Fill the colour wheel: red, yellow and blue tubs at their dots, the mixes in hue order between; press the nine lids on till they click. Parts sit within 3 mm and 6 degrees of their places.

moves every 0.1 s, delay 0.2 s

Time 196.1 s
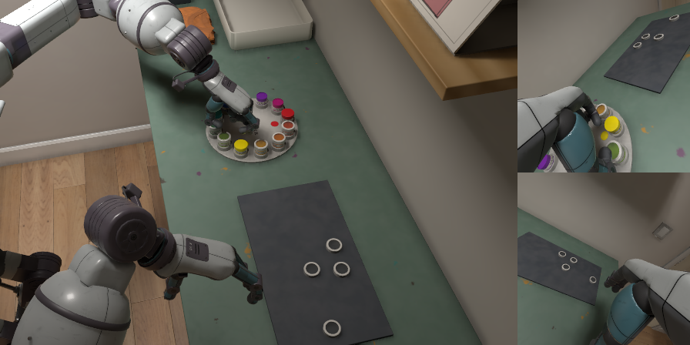C548 R479715373500600500600500506119t521486652i530630654m506630655e400722289 L483753511492600501403492522026t524474634i525409635m509446593e381703599

L532500458500501498500e541503471
L532500458499501498500e539502469
L532501458499501498500e537502468
L532500458500501497500e536502466
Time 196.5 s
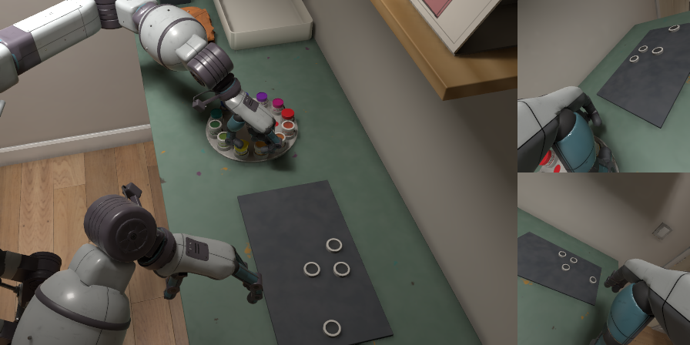C548 R479714373500600500600500506119t521486652i530630654m506630655e400721289 L497753493494600501403494523026t524474634i525409635m509446593e400704587

L532500458e534501465
L533499458500501498500
L533500459500501497500
L532501459499501497500
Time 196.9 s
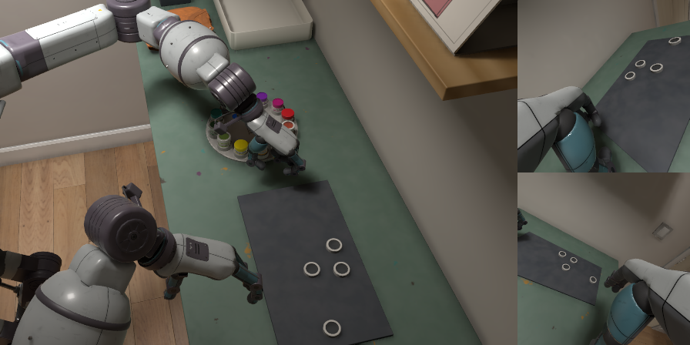C548 R479715373500600500600500506119t521486652i530630654m506630655e400722289 L511753475496600500403496524026t524474634i525409635m509446593e416705572

L532500459499501498500e526500460
L532500459500501498500e525497458
L532501458500501497500e524499456
L532505458500501497500e521503455
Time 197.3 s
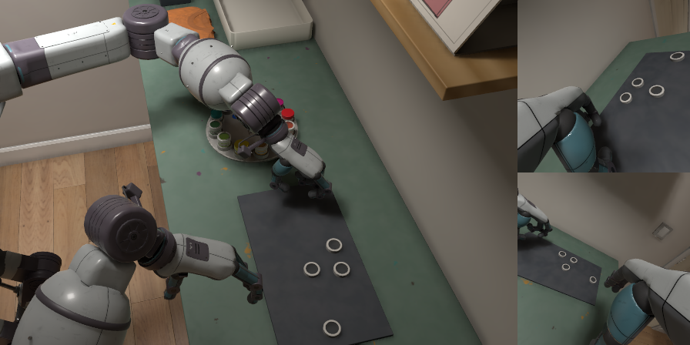C548 R479714373500600500600500506119t521486652i530630654m506630655e400721289 L526753456497600500403498526026t524474634i525409635m509446593e429705554

L531509461500501497500e518505456
L525516469e513508464
L518521478499501498500
L510519489
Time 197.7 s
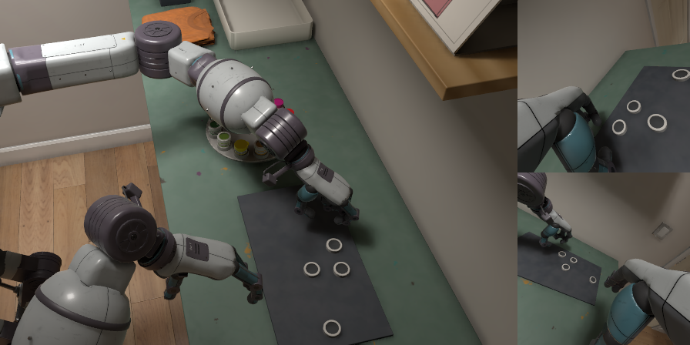C548 R480714373500600500600500506119t521486652i530630654m506630655e400721289 L539755438500600500404500528026t524474634i525409635m509446593e439705534

L504515497
L500510501500500498500
L500504501
hold
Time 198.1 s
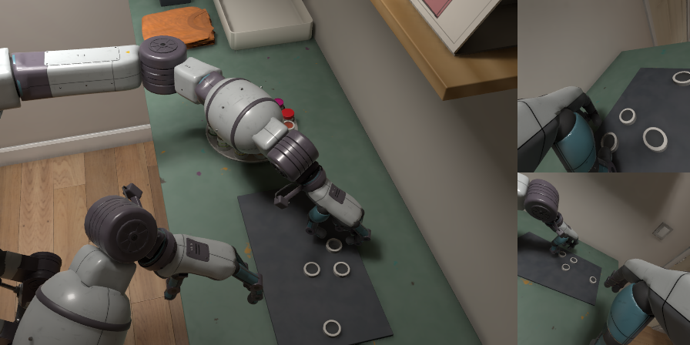C548 R480715373500600500600500506119t521486652i530630654m506630655e400722289 L544763432501600499404501528026t524474634i525409635m509446593e441710526

hold
hold
hold
L500505500
L500510500
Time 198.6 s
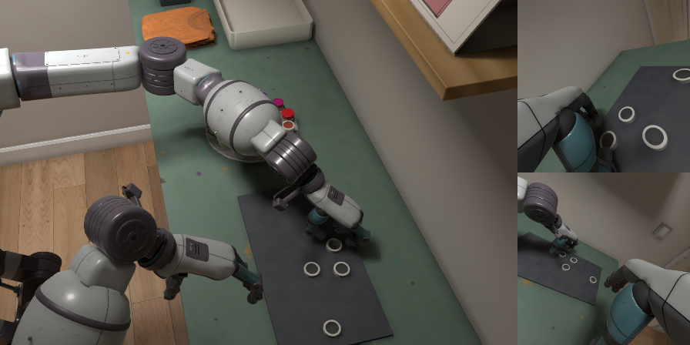C548 R479715373500600500600500506119t521486652i530630654m506630655e400722289 L544764432502600499404502528026t524474634i525409635m509446593e441711527

L500513500
L500512500
L500512500
L500511500e500502499
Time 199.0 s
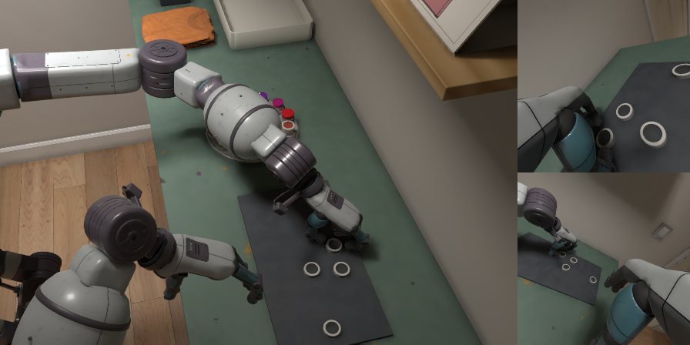C548 R479715373500600500600500506119t521486652i530630654m506630655e400722289 L544768432502600499404502528026t524474634i525409635m509446593e441713527

L500508501
Lt500497500i500503500
Lt500495501i500504501
hold
